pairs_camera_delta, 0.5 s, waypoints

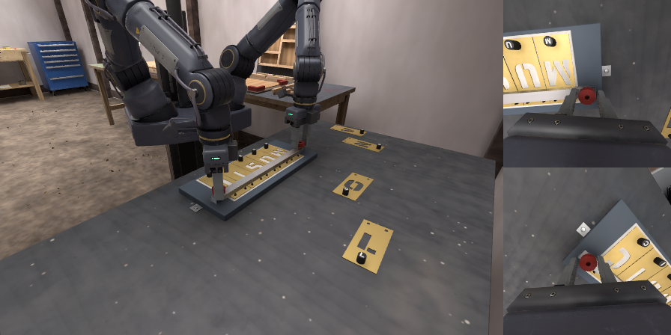R -75 49 579, 0 87 49, -13 -48 87, 38. L 156 -79 816, -1 87 49, 78 -30 55, 38. Base. Camera 372, 0 -88 -48

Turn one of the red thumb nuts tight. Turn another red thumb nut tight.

R: position x=-1 y=+1 z=+1 rotation rx=+0.2 ry=-57.2 rz=-31.9 | L: position x=+0 y=+0 z=-1 rotation rx=+0.0 ry=-56.2 rz=-31.5
